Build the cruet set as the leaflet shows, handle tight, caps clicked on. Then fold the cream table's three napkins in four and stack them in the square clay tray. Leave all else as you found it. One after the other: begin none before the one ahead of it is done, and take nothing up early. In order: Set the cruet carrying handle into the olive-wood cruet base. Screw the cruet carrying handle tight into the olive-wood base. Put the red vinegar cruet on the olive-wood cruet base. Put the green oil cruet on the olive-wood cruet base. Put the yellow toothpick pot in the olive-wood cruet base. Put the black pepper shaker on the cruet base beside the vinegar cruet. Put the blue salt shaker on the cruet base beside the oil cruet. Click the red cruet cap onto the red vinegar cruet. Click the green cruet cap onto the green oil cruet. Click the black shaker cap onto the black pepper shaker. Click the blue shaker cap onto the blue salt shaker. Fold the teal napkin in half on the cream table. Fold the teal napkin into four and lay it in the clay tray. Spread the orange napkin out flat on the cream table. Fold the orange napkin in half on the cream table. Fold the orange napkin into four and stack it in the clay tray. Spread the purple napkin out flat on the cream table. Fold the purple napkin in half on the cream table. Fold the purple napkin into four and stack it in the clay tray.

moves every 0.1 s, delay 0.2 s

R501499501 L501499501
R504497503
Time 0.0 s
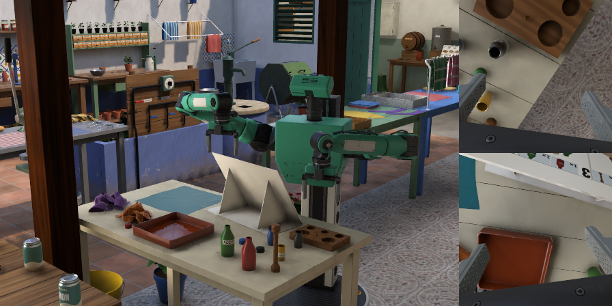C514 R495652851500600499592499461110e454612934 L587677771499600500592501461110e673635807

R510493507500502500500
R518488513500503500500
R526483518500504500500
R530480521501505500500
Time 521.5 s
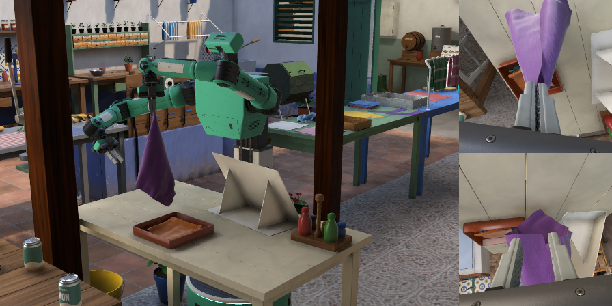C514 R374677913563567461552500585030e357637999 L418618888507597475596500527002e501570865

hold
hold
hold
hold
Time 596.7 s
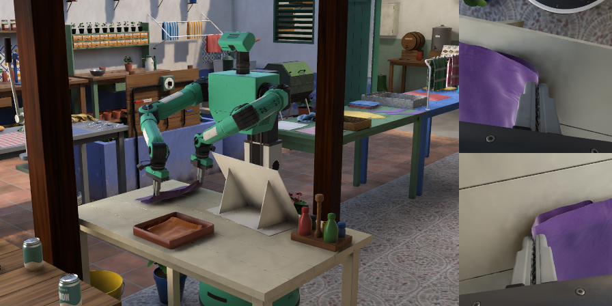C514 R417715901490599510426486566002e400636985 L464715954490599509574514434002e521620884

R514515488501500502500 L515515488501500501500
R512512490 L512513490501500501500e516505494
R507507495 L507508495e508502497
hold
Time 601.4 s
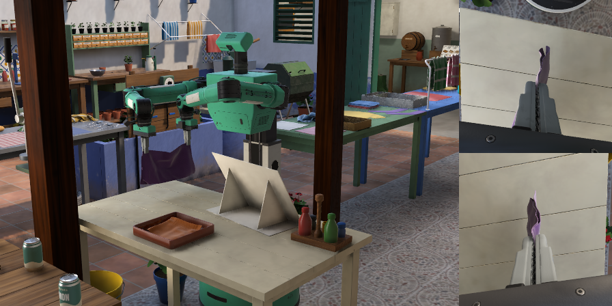C514 R405667919500600499425501567002e379615999 L450669968500600500574500433002e505593896

R470498510 L486498513
R474486516499501500500 L487492515
R495493506 L499495507
R508498495 L506499497
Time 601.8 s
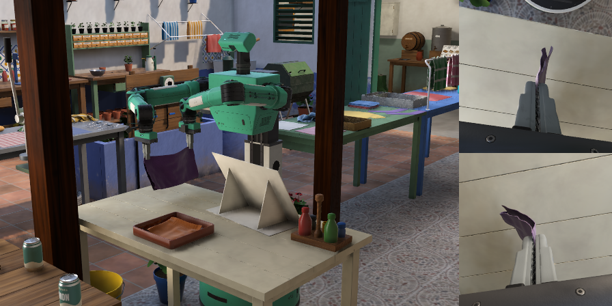C514 R403673914500600500426500567002e382618999 L450672966500600501575501433002e506594894

hold
hold
hold
hold
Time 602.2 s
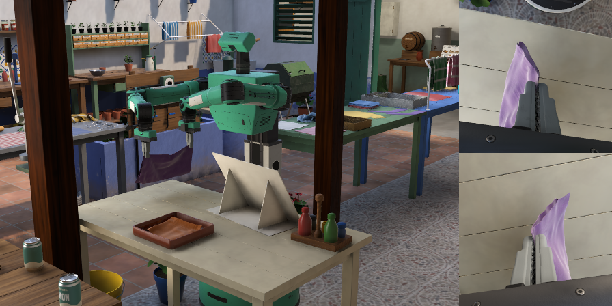C514 R405672913500600500426499567002e382617999 L451672965500600501575501433002e506594895

hold
hold
hold
hold
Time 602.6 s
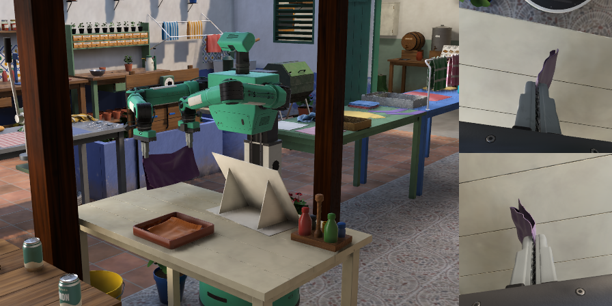C514 R404672914500600500426500567002e382617999 L451672966500600501575500433002e506594895

hold
hold
R501499501
L502499500
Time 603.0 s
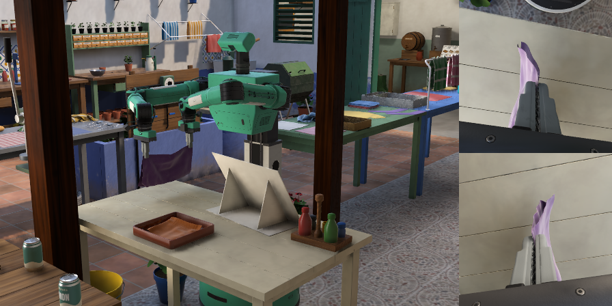C514 R404672914500600500426500567002e382617999 L451672966500600501575500433002e506594895

hold
L502499501
hold
hold
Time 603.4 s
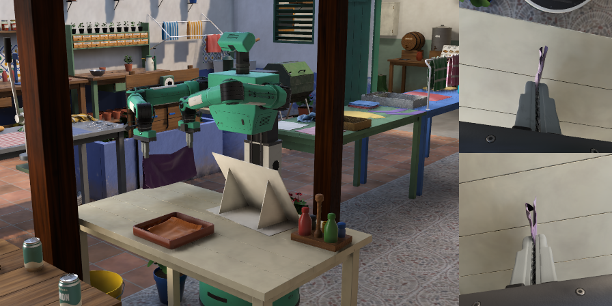C514 R404672914500600500426500567002e382617999 L451672966500600501575500433002e506594895

hold
hold
hold
hold
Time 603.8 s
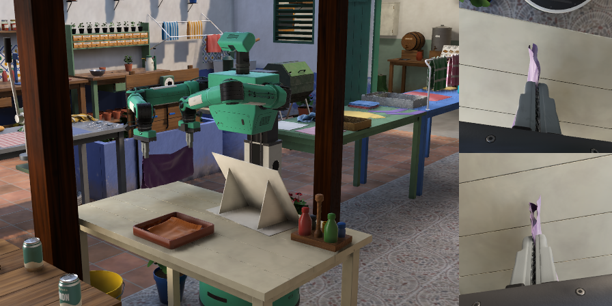C514 R404672914500600500426500567002e382617999 L451672966500600501575500433002e506594895

hold
hold
hold
hold
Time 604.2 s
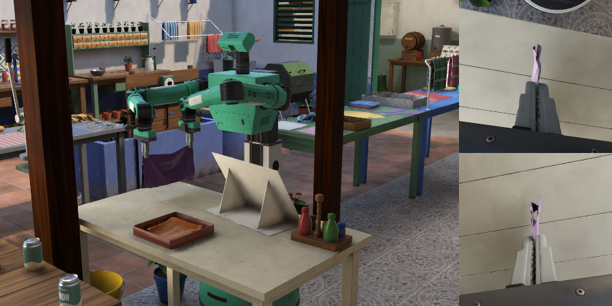C514 R404672914500600500426500567002e382617999 L451672966500600501575500433002e506594895

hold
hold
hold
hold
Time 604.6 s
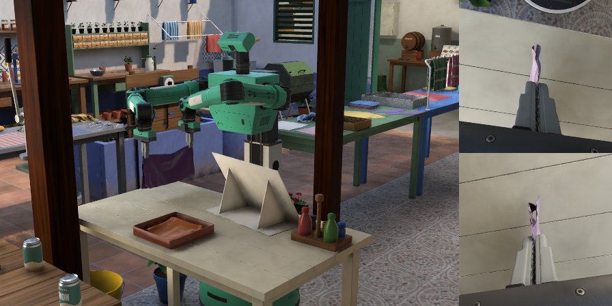C514 R404672914500600500426500567002e382617999 L451672966500600501575500433002e506594895

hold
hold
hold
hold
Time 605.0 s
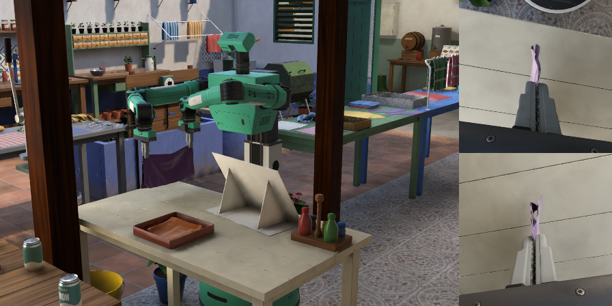C514 R404672914500600500426500567002e382617999 L451672966500600501575500433002e506594895

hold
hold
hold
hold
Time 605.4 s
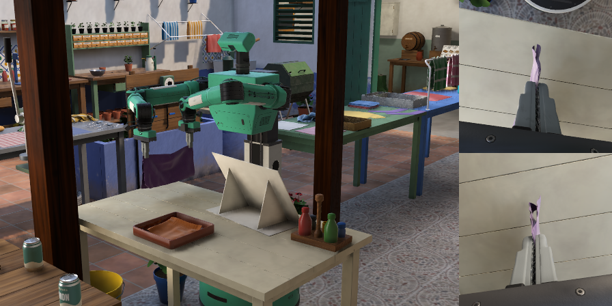C514 R404672914500600500426500567002e382617999 L451672966500600501575500433002e506594895

R497501504 L497502504
R492504508 L493505508
R486509514 L487509514
R483511517 L483511518
R480512520 L480512520499500501500
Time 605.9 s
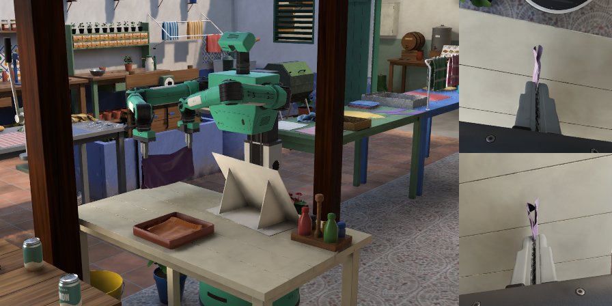C514 R402673915500600500426500567002e381617999 L450673967500600501575500433002e504595896

R480513519e492503518 L480513520
R483515517 L483515517
R487516513 L487517513e485510514
R492514509 L492515509
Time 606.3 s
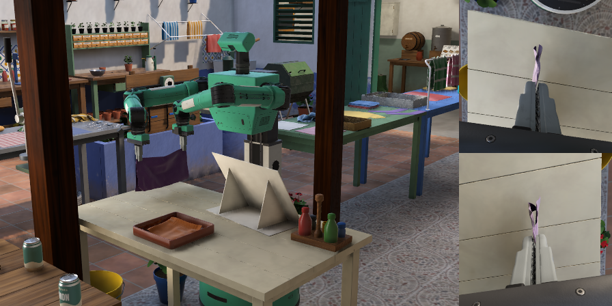C514 R394679922500600500426500567002e377619999 L441679975500600500575500433002e495599903

R495511506500500500500 L495510506
R498506503 L498505503
R501503501 L501503501
R503502499 L503504499
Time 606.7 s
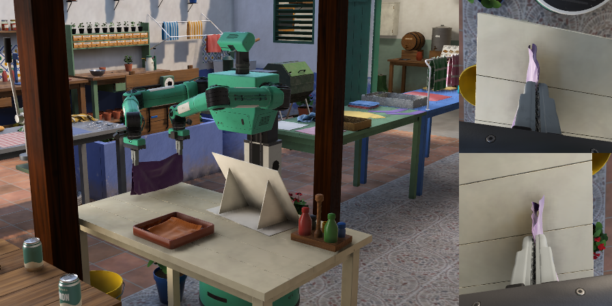C514 R389685926500600500426500567002e376622999 L437685979500600500575500433002e490602908

R505505497 L505506497
R508508494 L508509494
R511511492 L511510491
R512509490501500501500 L512509490501500501500
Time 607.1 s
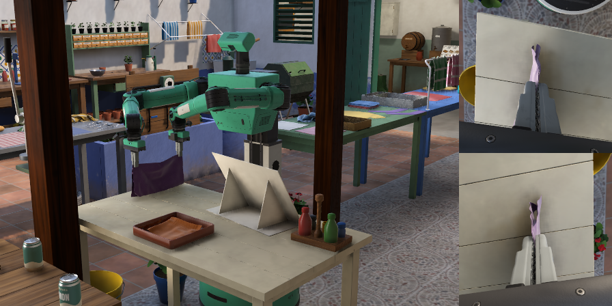C514 R390687926500600500426500567002e376623999 L437687979500600500575500433002e490603908

R512506490501500502500 L512507490
R513506490501500502500 L513507490501500501500
R513508490 L513508490501500502500
R514510489501500501500 L515509489502500502500
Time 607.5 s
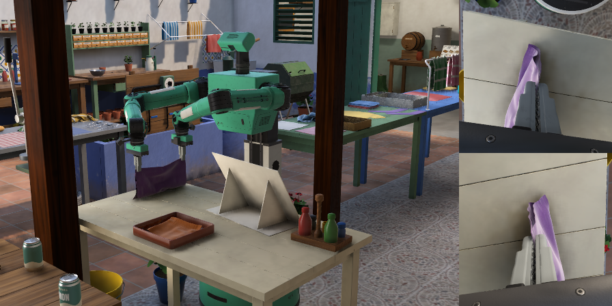C514 R394691922499600501426498567002e378625999 L441691975499600501575501433002e493606904

R515511488501500502500 L516511487
R517512486502500502500 L516513486502500501500e515505487
R517513486502500502500 L517514486502500502500e517506486
R517514486501500502500 L517514486
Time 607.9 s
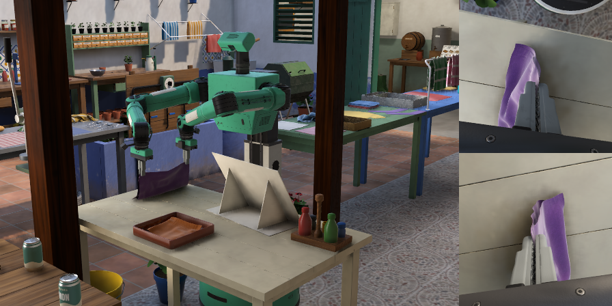C514 R399695918497600503426496567002e382627999 L446695970497600503575504434002e499608898

R518515486501500502500 L518515486501500502500
R518516485501500502500 L518516486501500502500
R518517485502500502500 L518517485502500502500
R518517485502500502500 L518518485502500502500
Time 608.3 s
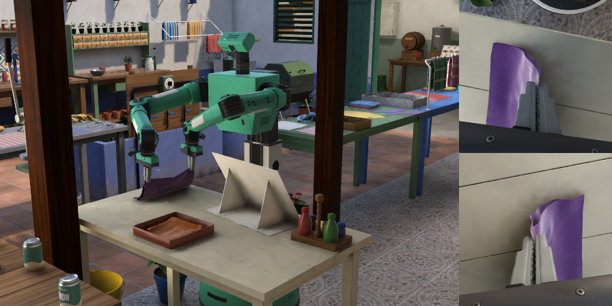C514 R406702912495600505426493567002e388630998 L453702964494600505574508434002e506611892

R518517485501500502500 L517518485502500502500
R517517486501500502500 L517517486e521510488
R516517487501500502500 L516516487501500502500e519506490
R515516487501499502500 L516517488501500502500
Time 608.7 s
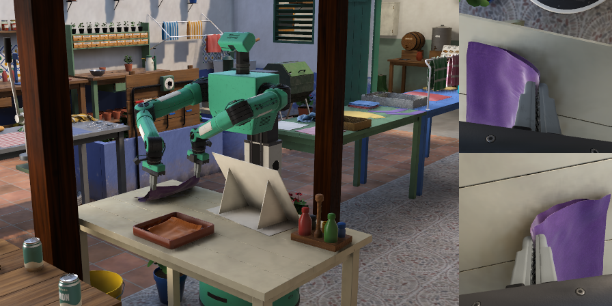C514 R413709905492599508426489567002e396634989 L460709957491599507574512434002e516616887

R515515488501499502500 L515516488502500502500
R514515489501500502500 L514516488
R513514490 L513514489501500501500
R512512490500500501500 L512513491501500501500
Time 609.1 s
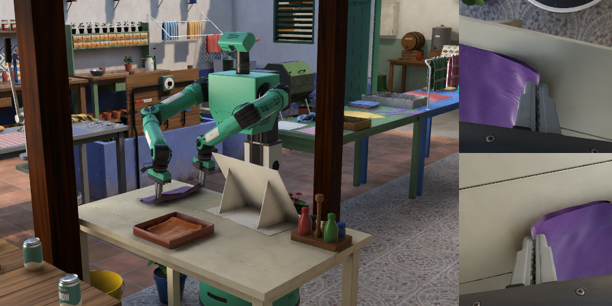C514 R420717899489599510426485566002e405638982 L467717952489599509574515434002e524619883

R510511492501500501500 L510511492
R507506496 L506506495501500501500
R502501500500500501500 L503502499
R500498501
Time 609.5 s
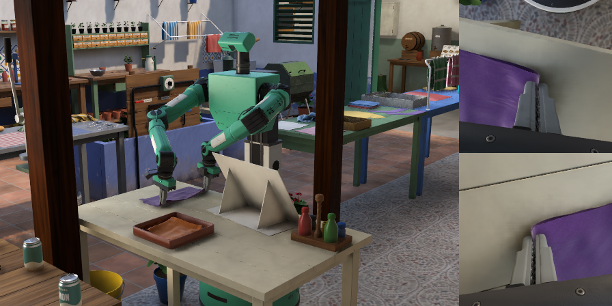C514 R425722895488599512426483566002e413641976 L472722947487599511573517434002e531623880

hold
R500499501
hold
L499499501
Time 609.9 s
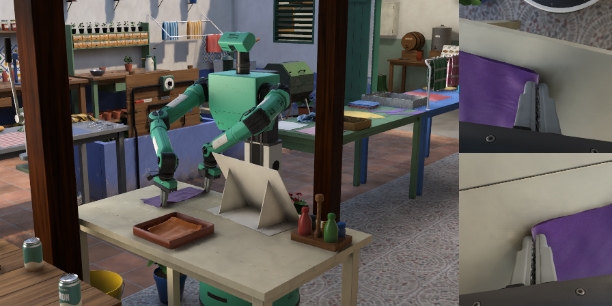C514 R425723894487598512427483566002e414641975 L472723947487598512573518434002e533623880

hold
hold
hold
hold
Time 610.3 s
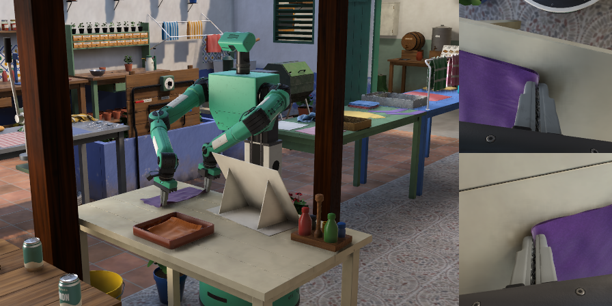C514 R425723894487598512427483566002e414641975 L472723947487598512573518434002e532623880

R500498501500500500513 L501499502499500500513
R500498501500500500528 L502499501499500500528
R502497500 L503498500
R503496499 L503497498
R505494497 L504494498
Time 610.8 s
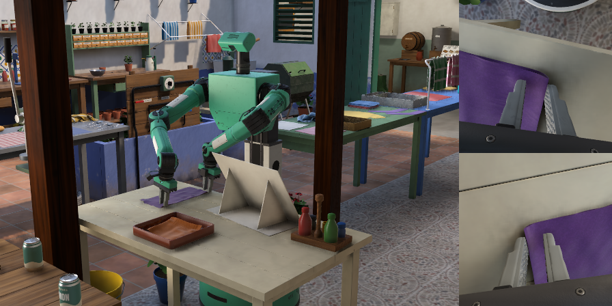C514 R425723894487598512427482566029e414641975 L472723947487599511573517434030e532623880

R505492497 L505492497
R506487497 L506487496e506487497
R505483497499500499500 L505484496500500499503
R502482499498501498500 L502482498498502498500
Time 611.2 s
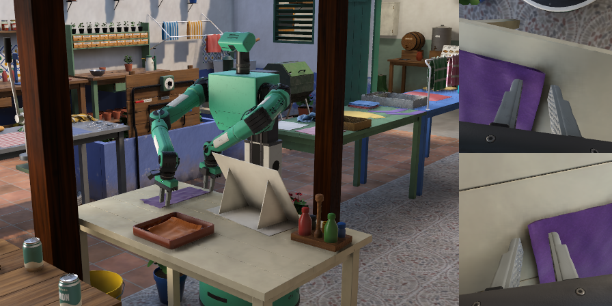C514 R427721893487598512427482566030e416640974 L474721946487599511573517434030e534622879

R496483503496503497500 L498481499496505497504
R492480507494504494500 L495476499494509494500
R489477509493506492500 L492470498493511493504
R486478511493508493500 L489470495493513494500
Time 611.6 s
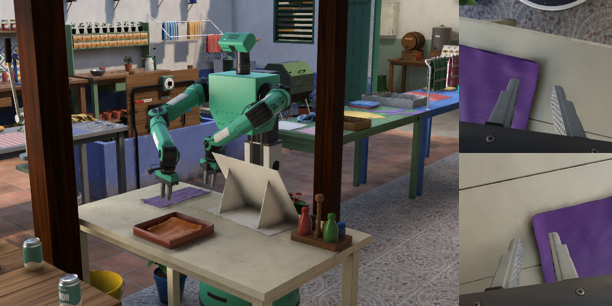C514 R428714892489599509427486567030e412637975 L475714944489599509571514431037e534615879

R485484513495510495500 L488474492494514496500e484473509
R484491514497512497500 L486480489496516498500
R482496515499513499500 L484485487498517500500
R481501516500514500500 L484488486500518501500
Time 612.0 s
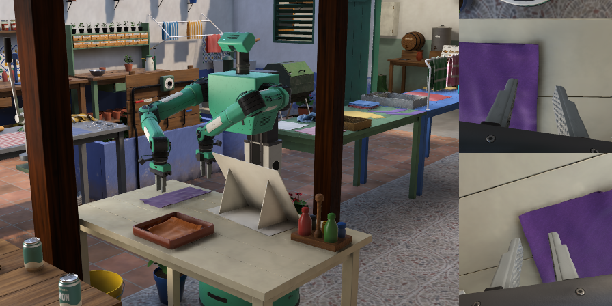C514 R422706896499600500435499576030e400635985 L471703942498600501559501419041e527603882

R480501517501514500500 L483488485500518502503
R481502518501514500500 L483489486500518502500
R480502518500515500500 L483489486500518501500
R480502517500515500500 L482488486499518501500
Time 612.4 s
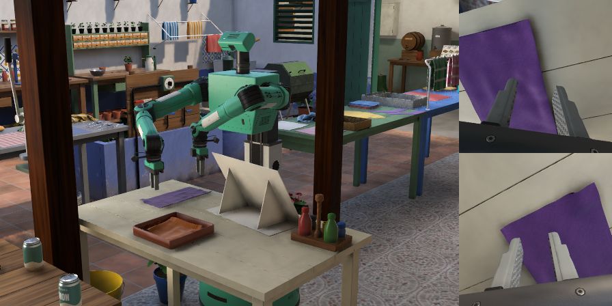C514 R414706902500600500451500587030e394635992 L464697935498600500536500407044e527598882

R480502517500514500500 L482488486499518502500e500494501
R481502517500514500500 L483489486500518502500e500496501
R481502517500514500500 L483489485500518501503
R482501516500513500500 L484489486500516501500
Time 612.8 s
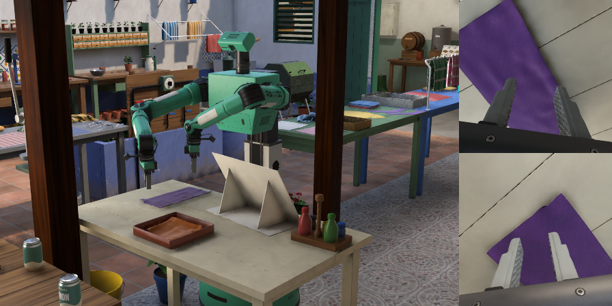C514 R405707909500600500470500595030e388635999 L456692929496600500510500401044e527596883

R484501514500512500500 L486490488499515502500
R488501511500509500500 L490493492499511501500
R492500508500506500500 L494495494500508501500
L497497497
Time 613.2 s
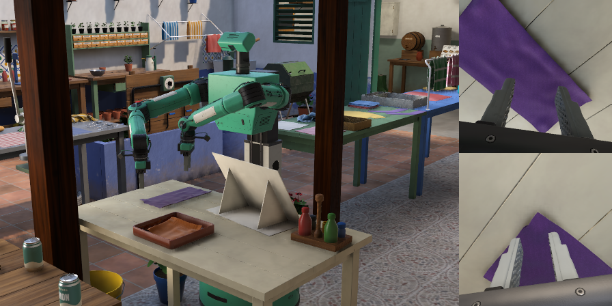C514 R397708915500600499489501599030e384636999 L450688923494600501486500401047e528595882

hold
hold
hold
hold
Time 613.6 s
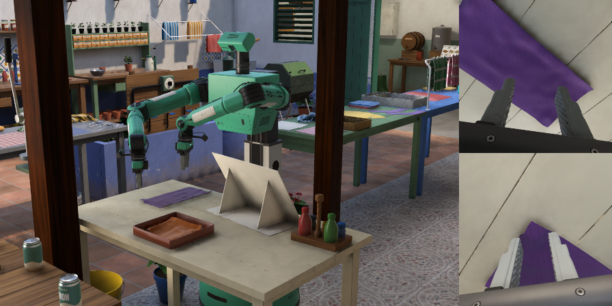C514 R395708917501600499494501600030e383636999 L448687921493600501479500402047e528595882

hold
R500500501499498499500
R500501501497495498500
R499503501494492496500
R499504501493489495500
R499505500492487494500
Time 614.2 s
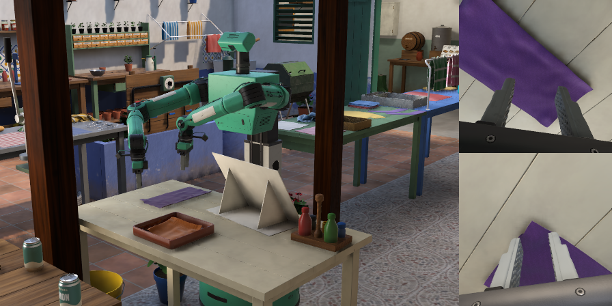C514 R395709917502600498491502600030e383637999 L448687921493600501479500402047e528595882

R499505500491486494500
R499504501490486494500
R500504501491486494500
R499504501491486494500
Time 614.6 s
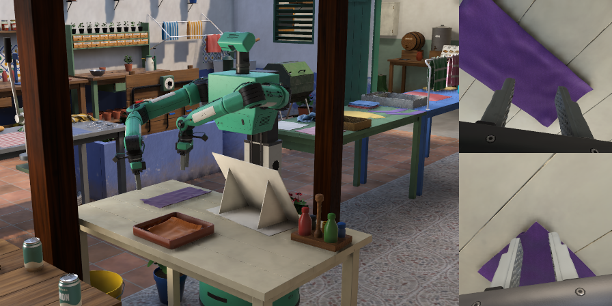C514 R394711917511599488474515596030e381640999 L448687921493600501479500402047e528595882

R500504500491486494497
R500504501491486494500
R500504501491487494500
R500504501491487494500
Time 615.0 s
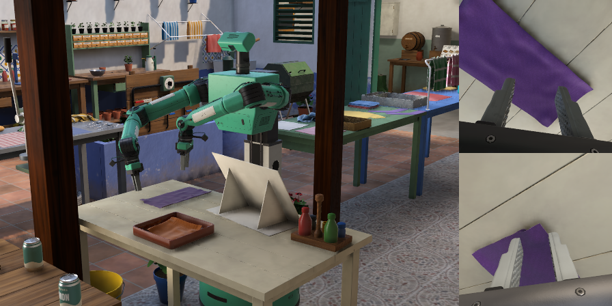C514 R393713917523595479457529585027e380644999 L448687921493600501479500402047e528595882

R500504501491486493500
R500504502491486493500
R500504502491486494500
R500503502491486494500
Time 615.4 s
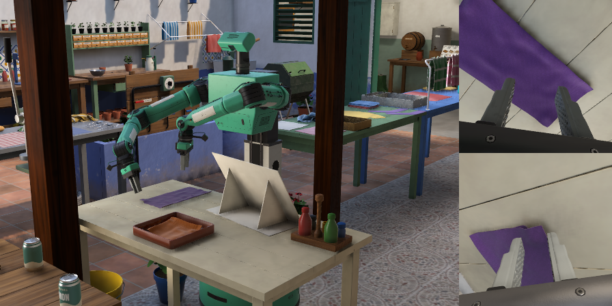C514 R393715917537589473445544571027e381649999 L448687921493600501479500402047e528595882

R501503502491486494500
R500503502491486494500
R500503502491487494500
R500503502492487494500
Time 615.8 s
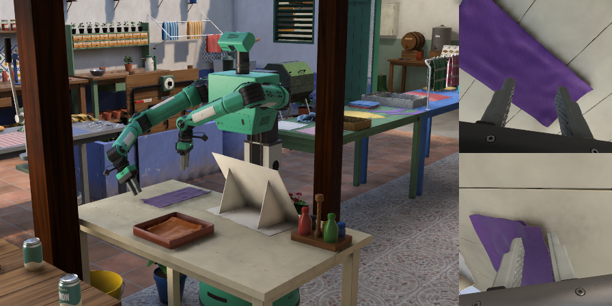C514 R392717917550582471437557552027e383653999 L448687921493600501479500402047e528595882

R500502502492489495500
R500502502494491496500
R501501502496494498500
R502499501498497499500
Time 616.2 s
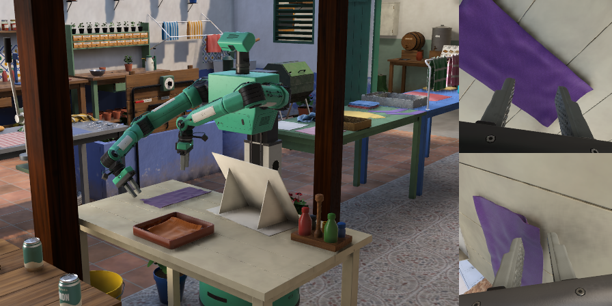C514 R392719918562573472434568533027e386657999 L448687921493600501479500402047e528595882

R501499501
hold
hold
hold
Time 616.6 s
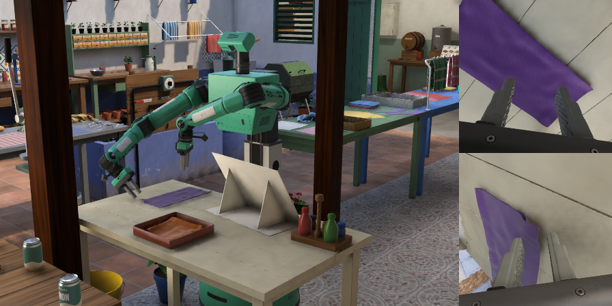C514 R392719918566571473435571527027e387658999 L448687921493600501479500402047e528595882

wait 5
R502501500
R502503500
R503504500
R502503500
R502503500
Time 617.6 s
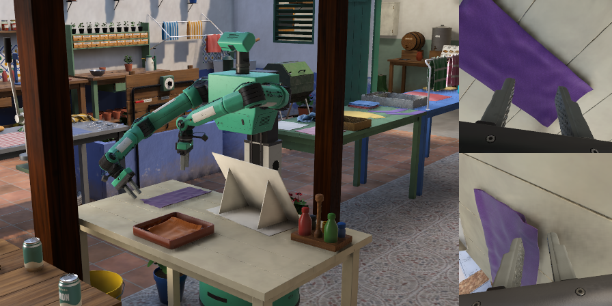C514 R392720918565571473434571527027e387658999 L448687921493600501479500402047e528595882

R502503500
R503503500
R502503500
R501499501
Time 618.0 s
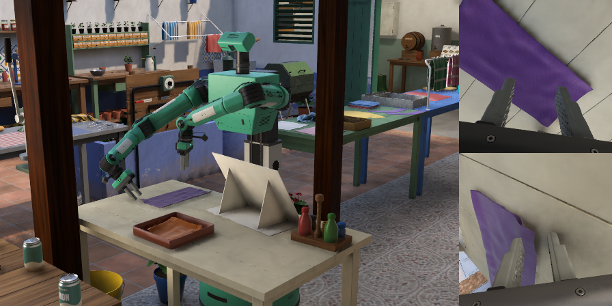C514 R392722918566571473435571527027e388659999 L448687921493600501479500402047e528595882

hold
hold
hold
hold
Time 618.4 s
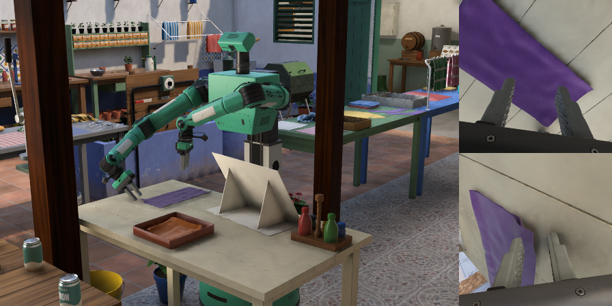C514 R392722918565571473434571527027e388659999 L448687921493600501479500402047e528595882

hold
R502499500
R504499499
R506499499
R507499499
R507499498
R507500498500499500500
